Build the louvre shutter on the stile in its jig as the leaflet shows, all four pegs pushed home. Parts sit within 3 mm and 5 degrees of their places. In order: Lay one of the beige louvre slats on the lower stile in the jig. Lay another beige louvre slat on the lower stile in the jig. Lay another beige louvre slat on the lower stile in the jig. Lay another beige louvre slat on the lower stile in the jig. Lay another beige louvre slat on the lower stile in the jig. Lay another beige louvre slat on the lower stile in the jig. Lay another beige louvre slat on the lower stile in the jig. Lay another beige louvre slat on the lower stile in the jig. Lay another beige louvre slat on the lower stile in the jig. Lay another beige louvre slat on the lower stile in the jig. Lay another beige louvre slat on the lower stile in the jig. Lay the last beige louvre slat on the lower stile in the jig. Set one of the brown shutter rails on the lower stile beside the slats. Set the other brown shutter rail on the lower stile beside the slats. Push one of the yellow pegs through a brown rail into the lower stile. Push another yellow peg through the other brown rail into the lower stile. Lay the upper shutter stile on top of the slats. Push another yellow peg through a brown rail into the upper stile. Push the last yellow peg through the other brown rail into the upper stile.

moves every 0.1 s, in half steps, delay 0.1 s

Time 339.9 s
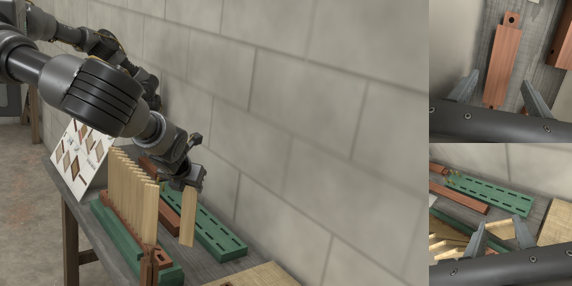C520 R496630506523570567595500468041e461546410 L451678671509598485416500446072e399568663

R411502493499484501500
R429506503
R450504506
R474504505
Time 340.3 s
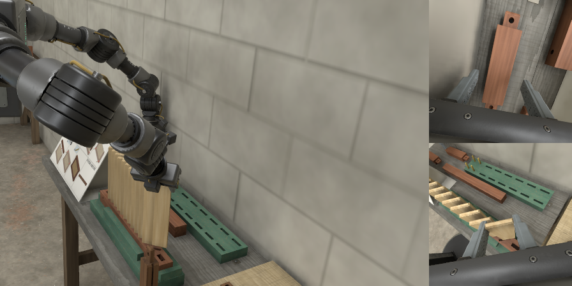C520 R479630504514571569598500479041e455548404 L451678671509599485416500446072e399568663

hold
R500500500
R500500500501500499500
hold
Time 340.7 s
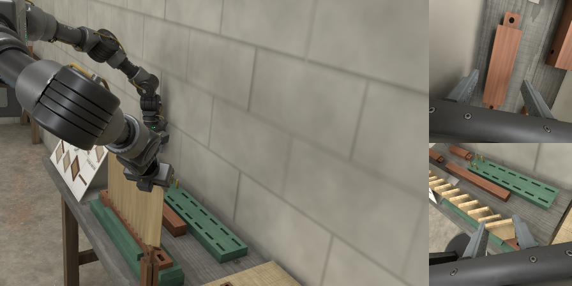C520 R476630504514571569598501480041e454549403 L451678671509599485416500446072e399568663

hold
hold
R500504500
R501510501499502499500
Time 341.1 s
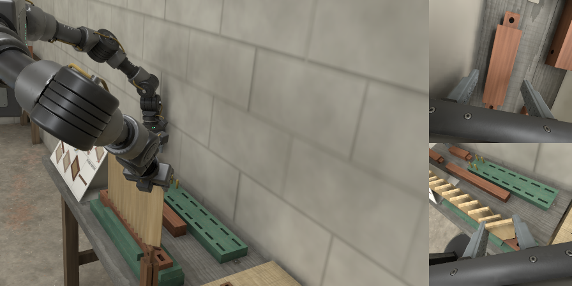C520 R476630504514570569598500480041e454549403 L451678671509598485416500446072e399568663

R501518501
R500524500
R500528500
R500528500
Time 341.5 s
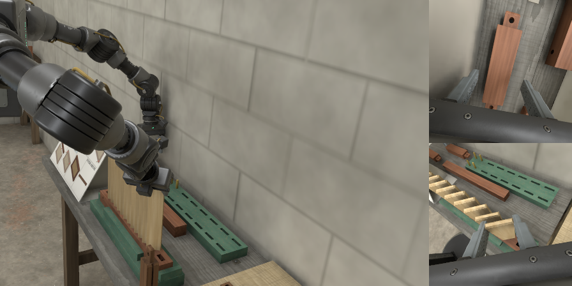C520 R476634505515571569598500479041e455551404 L451678671509598485416500446072e399568663

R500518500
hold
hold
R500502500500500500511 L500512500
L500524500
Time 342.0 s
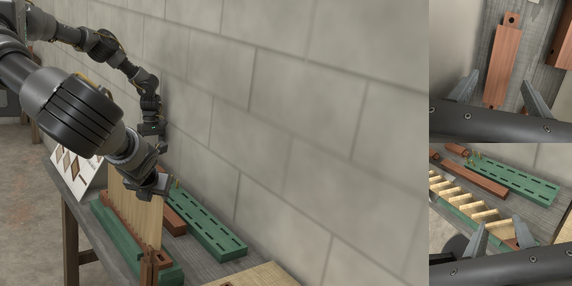C520 R476637505516571569598499479041e455553405 L451678671509598485416500446072e399568663

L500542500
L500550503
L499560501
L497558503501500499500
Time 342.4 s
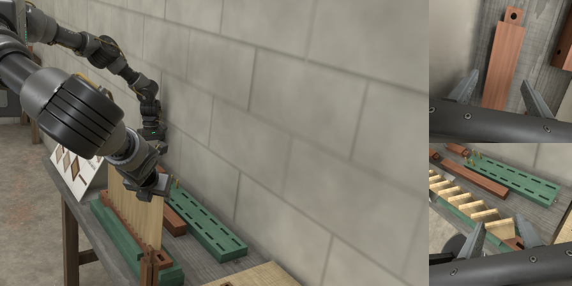C520 R476637505515571569598499479052e455553405 L451685671509598485416500446072e401574659

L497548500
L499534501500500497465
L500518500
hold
